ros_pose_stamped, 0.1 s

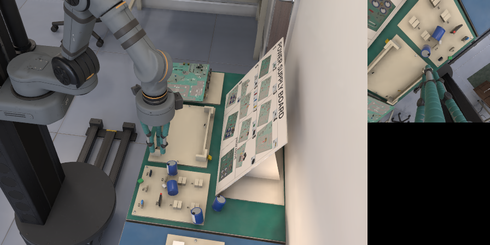R 470 -140 878, -1 0 -100, 0 -100 0, 20. Base. Camera 655 -861 1775, -10 67 -73, 99 15 0
pose: {position: {x: 0.4702, y: -0.1398, z: 0.8775}, orientation: {x: 1.000, y: 0.001, z: -0.003, w: 0.002}}
gripper: {position: 0.0199}
base: {forward: 0.0000, left: 0.0000, turn_left: 0.000}

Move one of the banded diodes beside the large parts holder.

pose: {position: {x: 0.4681, y: -0.1500, z: 0.8776}, orientation: {x: 0.997, y: -0.077, z: -0.003, w: 0.002}}
gripper: {position: 0.0188}
base: {forward: 0.0000, left: -0.0002, turn_left: 0.000}
